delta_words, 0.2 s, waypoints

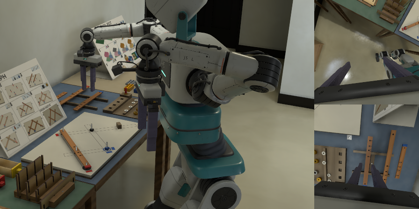R -299 857 2208, 0 100 -1, -91 1 41, 35. L -8 622 1247, 0 100 0, -21 0 98, 128. Base. Camera 942, 1 39 92, 100 -4 0

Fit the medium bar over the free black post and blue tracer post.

R down 20 away 7 tipaway 1 ccw 2 L right 0 B500500500
